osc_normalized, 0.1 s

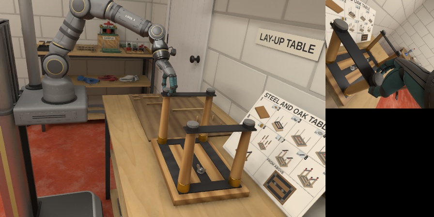R 469 -277 258, -1 1 -100, 17 -98 -1, 41, tips 13 12 104, 20 65 105, 5 66 105. Base. Camera 167 -1115 571, 30 87 -40, 95 -29 9

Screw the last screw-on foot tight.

[-0.007, 0.003, -0.006, 0.001, -0.012, 0.270, -0.02, 0.000, 0.000, 0.000, 0.000, 0.000, 0.000, 0.000, 0.000, 0.000, 0.000, 0.000, 0.000]
